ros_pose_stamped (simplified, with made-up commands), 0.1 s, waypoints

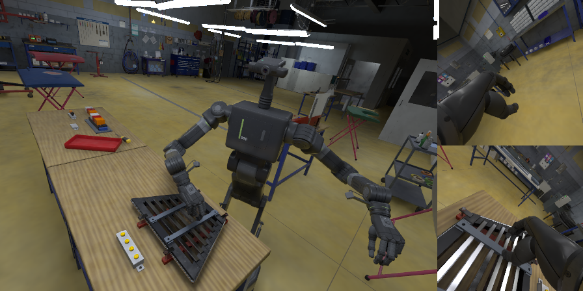R 443 -69 959, 2 12 -99, 26 96 12, 28, tips 15 25 124, 23 68 125, 6 68 125, -10 40 66, -22 39 59. L 332 565 1043, 36 9 -93, -90 -24 -37, 23, tips 16 -28 125, 24 -65 126, 6 -65 125, -10 -40 66, -22 -39 60. Base. Camera 1014 218 1587, -84 -35 -43, -44 88 15
right_pose: {position: {x: 0.4431, y: -0.0695, z: 0.9592}, orientation: {x: 0.130, y: 0.989, z: 0.062, w: 0.000}}
right_gripper: {position: 0.0279}
right_thumb: {thumb_x: 0.0151, thumb_y: 0.0251, thumb_z: 0.1242}
right_index: {index_x: 0.0234, index_y: 0.0681, index_z: 0.1255}
right_middle: {middle_x: 0.0061, middle_y: 0.0681, middle_z: 0.1254}
right_ring: {ring_x: -0.0100, ring_y: 0.0401, ring_z: 0.0665}
right_little: {little_x: -0.0215, little_y: 0.0393, little_z: 0.0593}
left_pose: {position: {x: 0.3320, y: 0.5653, z: 1.0426}, orientation: {x: -0.777, y: 0.600, z: -0.118, w: 0.148}}
left_gripper: {position: 0.0228}
left_thumb: {thumb_x: 0.0155, thumb_y: -0.0276, thumb_z: 0.1246}
left_index: {index_x: 0.0237, index_y: -0.0654, index_z: 0.1257}
left_middle: {middle_x: 0.0063, middle_y: -0.0654, middle_z: 0.1253}
left_ring: {ring_x: -0.0097, ring_y: -0.0401, ring_z: 0.0661}
left_little: {little_x: -0.0216, little_y: -0.0392, little_z: 0.0599}
base: {forward: 0.0000, left: 0.0000, turn_left: 0.000}

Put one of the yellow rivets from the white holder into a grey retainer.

right_pose: {position: {x: 0.4432, y: -0.0695, z: 0.9653}, orientation: {x: 0.125, y: 0.990, z: 0.063, w: 0.000}}
right_gripper: {position: 0.0281}
right_thumb: {thumb_x: 0.0142, thumb_y: 0.0251, thumb_z: 0.1244}
right_index: {index_x: 0.0234, index_y: 0.0680, index_z: 0.1255}
right_middle: {middle_x: 0.0060, middle_y: 0.0684, middle_z: 0.1255}
right_ring: {ring_x: -0.0099, ring_y: 0.0401, ring_z: 0.0659}
right_little: {little_x: -0.0210, little_y: 0.0391, little_z: 0.0594}
left_pose: {position: {x: 0.3318, y: 0.5650, z: 1.0428}, orientation: {x: -0.775, y: 0.602, z: -0.120, w: 0.149}}
left_gripper: {position: 0.0227}
left_thumb: {thumb_x: 0.0154, thumb_y: -0.0269, thumb_z: 0.1244}
left_index: {index_x: 0.0237, index_y: -0.0653, index_z: 0.1257}
left_middle: {middle_x: 0.0061, middle_y: -0.0650, middle_z: 0.1253}
left_little: {little_x: -0.0211, little_y: -0.0391, little_z: 0.0593}
base: {forward: -0.0001, left: -0.0002, turn_left: 0.000}
